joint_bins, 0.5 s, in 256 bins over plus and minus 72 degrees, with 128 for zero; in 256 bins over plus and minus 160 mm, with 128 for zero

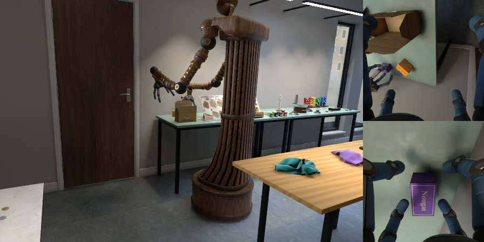R joints 23 33 -18 54 14 -85 50, 754 -383 70, 2 8 -100, 51 -86 -6, 97, tips 0 -58 179, 58 0 178, 0 58 178, -58 0 179. L joints 25 26 -31 94 42 -115 -52, 656 151 276, -11 -40 -91, -30 88 -36, 195, tips 0 110 179, 110 0 179, 0 -110 179, -110 0 179. Torso joints 561. Base. Camera -1118 2056 557, 61 -76 -20, -77 -63 3

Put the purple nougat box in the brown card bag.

128 128 128 126 128 130 128 113 128 134 128 122 128 128 128 122 128 134 128 128 128 128 128 128 128 128 128 255 128 128 128 128 128 128 128 128 128 128 128 128 128 128 128 128
